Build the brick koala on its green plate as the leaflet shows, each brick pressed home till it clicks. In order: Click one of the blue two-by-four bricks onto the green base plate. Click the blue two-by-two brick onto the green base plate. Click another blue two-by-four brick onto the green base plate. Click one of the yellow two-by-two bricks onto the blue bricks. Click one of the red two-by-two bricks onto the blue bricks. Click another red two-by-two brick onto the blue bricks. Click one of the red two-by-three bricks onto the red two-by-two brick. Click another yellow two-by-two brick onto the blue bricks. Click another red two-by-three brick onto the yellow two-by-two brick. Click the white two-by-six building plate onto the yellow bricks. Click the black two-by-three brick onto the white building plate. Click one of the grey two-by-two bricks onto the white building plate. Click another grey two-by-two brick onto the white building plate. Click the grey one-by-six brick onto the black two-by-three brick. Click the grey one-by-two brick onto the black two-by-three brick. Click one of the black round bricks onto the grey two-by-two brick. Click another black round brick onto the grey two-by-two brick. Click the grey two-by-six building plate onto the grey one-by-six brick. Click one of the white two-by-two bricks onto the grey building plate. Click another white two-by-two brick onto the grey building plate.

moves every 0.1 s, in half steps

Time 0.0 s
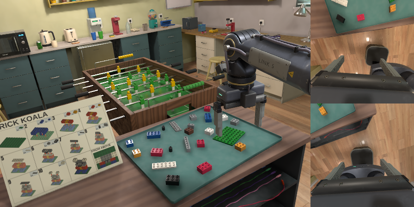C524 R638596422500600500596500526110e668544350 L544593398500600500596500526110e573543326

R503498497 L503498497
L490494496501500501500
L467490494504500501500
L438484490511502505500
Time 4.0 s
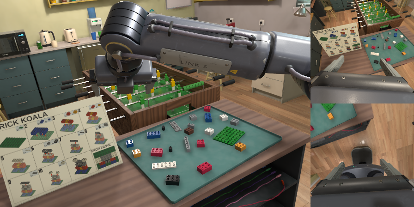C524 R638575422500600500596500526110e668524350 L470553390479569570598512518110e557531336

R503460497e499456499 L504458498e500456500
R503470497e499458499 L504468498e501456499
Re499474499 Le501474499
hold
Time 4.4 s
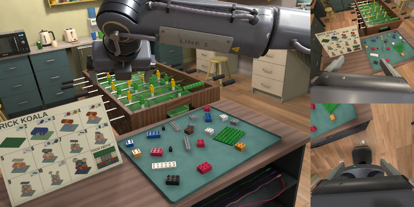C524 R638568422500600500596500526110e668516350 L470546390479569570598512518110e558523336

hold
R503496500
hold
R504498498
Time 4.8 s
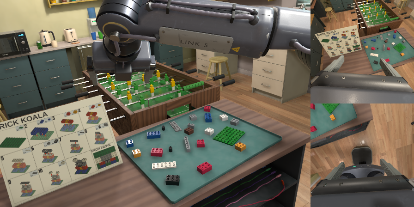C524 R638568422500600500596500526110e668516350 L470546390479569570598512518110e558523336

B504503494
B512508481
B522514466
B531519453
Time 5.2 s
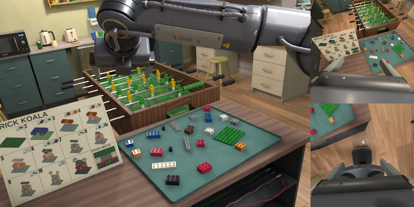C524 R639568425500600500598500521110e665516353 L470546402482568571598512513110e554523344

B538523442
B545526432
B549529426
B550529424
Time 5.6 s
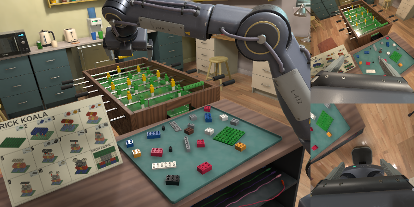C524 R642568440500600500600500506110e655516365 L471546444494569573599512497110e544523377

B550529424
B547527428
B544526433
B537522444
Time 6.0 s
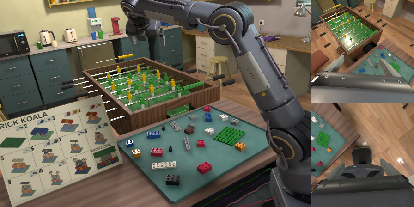C524 R650568458500600500599500484110e648516381 L484547498510569572596512476110e542523416

B530518455
B520513469
B510507484
hold
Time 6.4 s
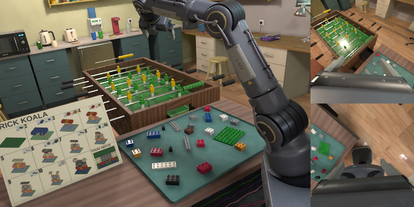C524 R656568467500600500596500472110e645516389 L496546527518569570593512464110e543523434

hold
hold
L502500502
hold
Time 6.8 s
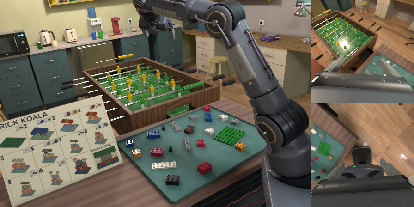C524 R656568466500600500596500472110e645516389 L496546527518569570593512464110e543523434

hold
hold
hold
hold
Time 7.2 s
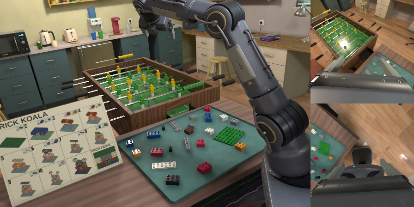C524 R656568466500600500596500472110e645516389 L496546527518569570593512464110e543523434

L503500497500500500460
L512518501500500500460
L526538504498498502460
L542566505491496502500
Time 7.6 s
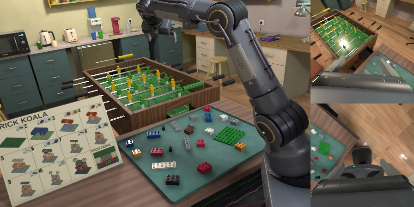C524 R656568466500600500596500472110e645516389 L498550527518569570593512465106e544522433

L550586505483494504460
L552594505478492505460
L554598506474490507471
L554596506472488506500
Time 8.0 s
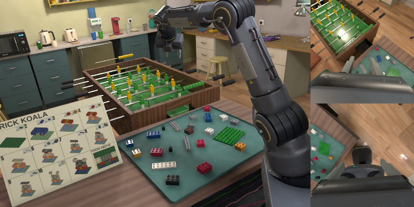C524 R656568466500600500596500472110e645516389 L509570529512579560594510468049e547519430

L554596506472488504500
L552596505472488504500
L552596505472488504500
L556596504473490502500
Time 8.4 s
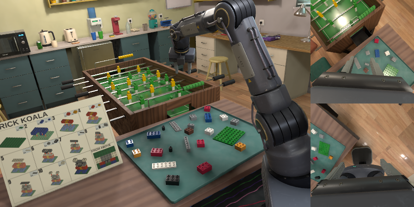C524 R656568466500600500596500472110e645516389 L519591531504590544597507475048e550521437

L556596504473490502500
L554594504473488502500
L554594506473488502500
L556596504471488500500
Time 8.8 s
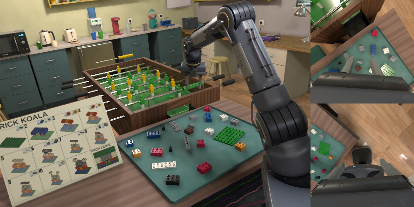C524 R656568466500600500596500472110e645516389 L531611533500597525598504482048e555525449

L554592504473490500500
L556592504473490500500
L554592504476490499500
L552594505482492498500e534556567
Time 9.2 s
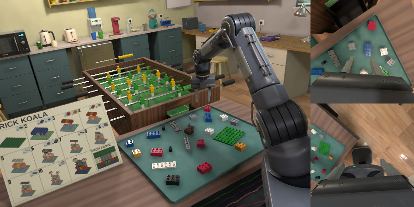C524 R656568466500600500596500472110e645516389 L543634534500600504599501490048e561535464

L546588506488494499500
L532570505
L515548499498500500500
L505526497
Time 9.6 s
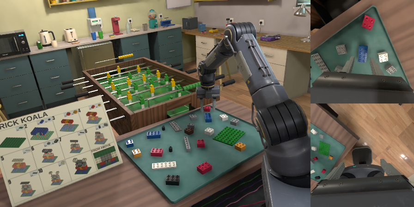C524 R656568466500600500596500472110e645516389 L549647535500600500600500491048e566543473

hold
hold
hold
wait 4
L502516500
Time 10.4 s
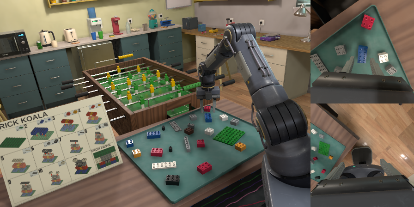C524 R656568466500600500596500472110e645516389 L549648535500600500600500491048e566544473

L502534502
L502542502
L500536500
L500522498
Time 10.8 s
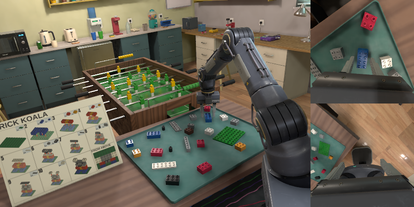C524 R656568467500600500596500472110e645516389 L549655536500600500600500491048e565549477

hold
hold
hold
L500498498500500500460
L500498498500500500460
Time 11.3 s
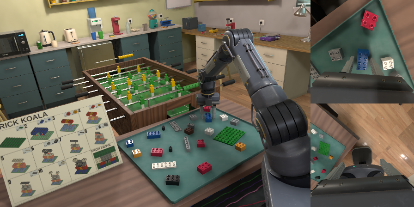C524 R656568466500600500596500472110e645516389 L549657536500600500600500491048e565549477

L502498498502500500460
L502498498502500500460
L500498498500500500469
hold
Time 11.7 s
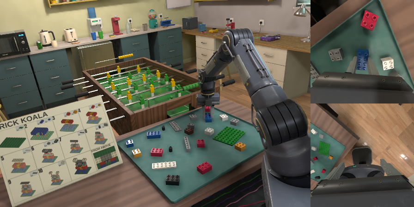C524 R656568466500600500596500472110e645516389 L549657536500600500600500491030e565549477

hold
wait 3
L503478497
L506460491500498500500
L519456471500488500500
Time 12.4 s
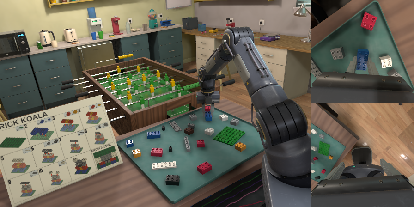C524 R656568467500600500596500472110e645516389 L549653536500600500600500492030e565547475

L530470449500476500500
L533482444500468500500
L532490446500464500500
L532494450500464500500
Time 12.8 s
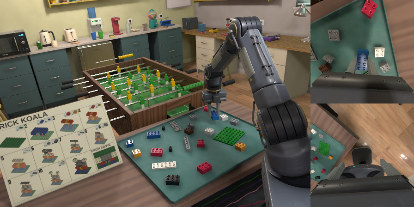C524 R656568466500600500596500472110e645516389 L555649526500600500599500513030e570538469

L529492451500464500500
L530492449500464500500
L532492450500464500500
L532496450500464500500
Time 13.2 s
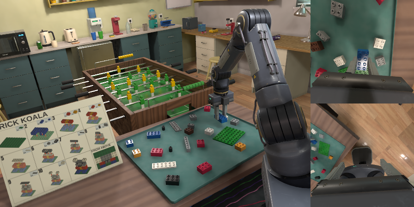C524 R656568466500600500596500472110e645516389 L560648517500600501594500535030e574532463

L530498449500464500500
L530502449498464500500
L531504452500464500500
L532508450500466500500
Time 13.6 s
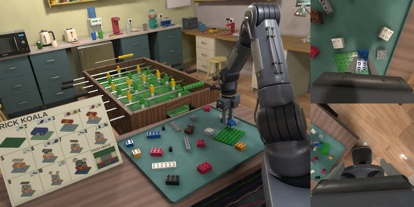C524 R656568466500600500596500472110e644516389 L567648507500600500581500558030e579528459

L530510449500470500500
L526512457500478500500
L520512465500488500500
L513508480
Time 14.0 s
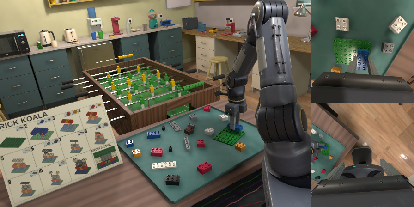C524 R656568466500600500596500472110e644516389 L573651497500600500568500573030e583526456

L506502491500498500500
hold
hold
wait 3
L499506496
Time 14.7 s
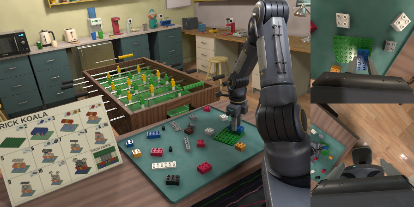C524 R656568466500600500596500472110e645516389 L573652496500600500567500574030e584526456

L499514496
L499512496
L500506498
L500502498
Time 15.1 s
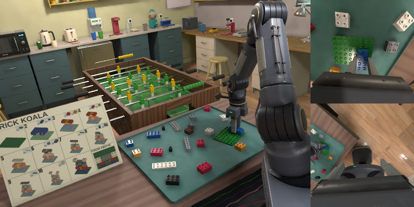C524 R656568466500600500596500472110e645516389 L573654496500600500568500574030e583528458

L500504498
L500508498
L500514498
L500518498
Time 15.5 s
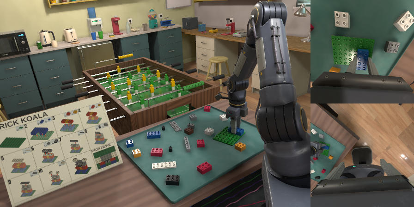C524 R656568466500600500596500472110e645516389 L573655496500600500567500574030e583528459

L500518498
L501518496
hold
hold
L501520496
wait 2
L501510496500500500518
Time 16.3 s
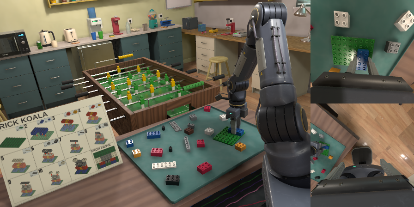C524 R656568466500600500596500472110e644516389 L573656496500600501567500574030e583529459

L501502496
L501500496
hold
hold
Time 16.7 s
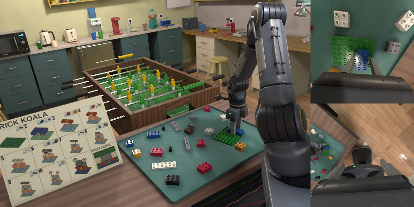C524 R656568467500600500596500472110e645516389 L573656496500600500567500574048e583529459

hold
L502496498
hold
hold
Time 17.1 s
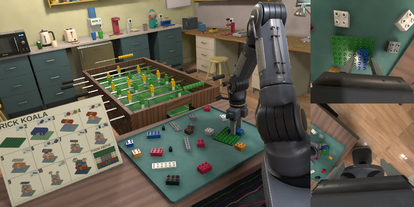C524 R656568466500600500596500472110e645516389 L573656496500600500567500574048e583528459

hold
L498474498
L492452498
L458450497500494500500
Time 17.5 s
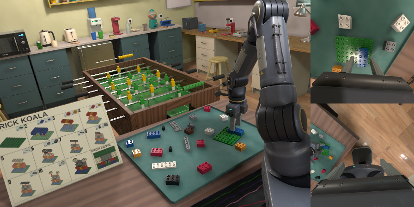C524 R656568466500600500596500472110e645516389 L572651496500600501567500574048e583525455

L417468494500488500500
L391482494500480500500
L385492493500472500500
L387494494500468502500e462512514
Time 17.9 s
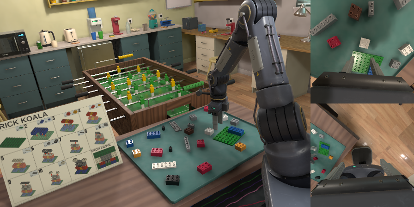C524 R656568466500600500596500472110e645516389 L549646495500600500554500584048e572524453

L385494491500466502500
L385494493500464500500
L383496493500462500500
L385496493500464500500
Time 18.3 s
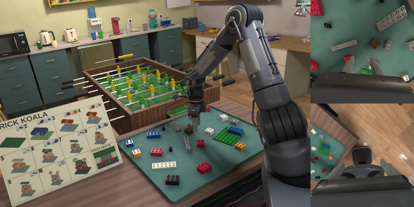C524 R656568466500600500596500472110e645516389 L528645494500600500534500594048e564528456

L387494494500466502500
L387494494500466502500
L387494494500464500500
L385496493502464500500
